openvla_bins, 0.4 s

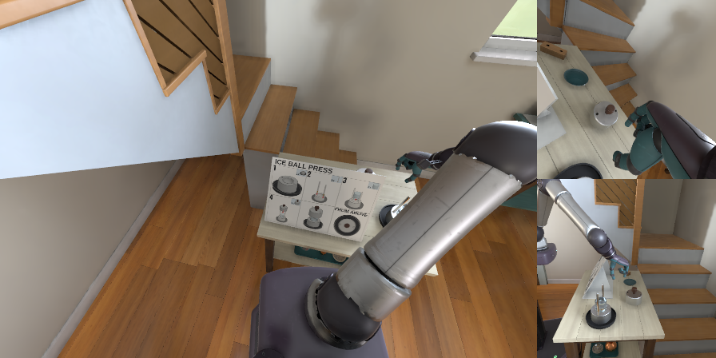R 533 -21 800, 0 60 80, -18 -78 59, 31, tips 15 16 124, 15 79 125, 6 44 74, -10 40 66, -22 39 60. Base. Camera 841, 0 -60 -80

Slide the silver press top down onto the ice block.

102 95 181 127 135 137 86 128 128 128 128 128 128 128 128 128 128 128 128 128 128 128 128 128 128
